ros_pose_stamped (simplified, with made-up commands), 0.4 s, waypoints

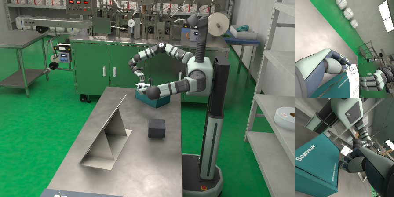R 469 -225 933, -22 30 -93, -55 75 38, 0, tips 12 37 104, 18 44 106, 3 42 105, -10 42 102. L 477 -93 965, 32 -95 4, -81 -25 53, 0, tips 12 -39 104, 20 -43 105, 4 -43 104, -9 -36 47. Base. Camera 271 1855 1814, 7 -90 -44, -100 -9 3
right_pose: {position: {x: 0.4695, y: -0.2248, z: 0.9331}, orientation: {x: 0.307, y: -0.932, z: -0.182, w: 0.061}}
right_gripper: {position: 0.0000}
right_thumb: {thumb_x: 0.0122, thumb_y: 0.0369, thumb_z: 0.1042}
right_index: {index_x: 0.0179, index_y: 0.0443, index_z: 0.1058}
right_middle: {middle_x: 0.0030, middle_y: 0.0422, middle_z: 0.1054}
right_ring: {ring_x: -0.0101, ring_y: 0.0423, ring_z: 0.1022}
left_pose: {position: {x: 0.4765, y: -0.0926, z: 0.9648}, orientation: {x: 0.654, y: -0.234, z: 0.447, w: 0.564}}
left_gripper: {position: 0.0000}
left_thumb: {thumb_x: 0.0123, thumb_y: -0.0389, thumb_z: 0.1035}
left_index: {index_x: 0.0195, index_y: -0.0431, index_z: 0.1049}
left_middle: {middle_x: 0.0042, middle_y: -0.0430, middle_z: 0.1042}
left_ring: {ring_x: -0.0085, ring_y: -0.0365, ring_z: 0.0471}
base: {forward: 0.0000, left: 0.0000, turn_left: 0.000}

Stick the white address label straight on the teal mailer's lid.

right_pose: {position: {x: 0.4698, y: -0.2242, z: 0.9332}, orientation: {x: 0.307, y: -0.932, z: -0.181, w: 0.061}}
right_thumb: {thumb_x: 0.0130, thumb_y: 0.0411, thumb_z: 0.1029}
right_index: {index_x: 0.0171, index_y: 0.0413, index_z: 0.1047}
right_middle: {middle_x: 0.0032, middle_y: 0.0411, middle_z: 0.1050}
right_ring: {ring_x: -0.0101, ring_y: 0.0429, ring_z: 0.1023}
left_pose: {position: {x: 0.4779, y: -0.0903, z: 0.9643}, orientation: {x: 0.653, y: -0.234, z: 0.447, w: 0.564}}
left_gripper: {position: 0.0006}
left_thumb: {thumb_x: 0.0134, thumb_y: -0.0470, thumb_z: 0.1004}
left_index: {index_x: 0.0190, index_y: -0.0382, index_z: 0.1031}
left_middle: {middle_x: 0.0042, middle_y: -0.0384, middle_z: 0.1015}
left_ring: {ring_x: -0.0085, ring_y: -0.0365, ring_z: 0.0470}
base: {forward: -0.0005, left: 0.0000, turn_left: 0.000}
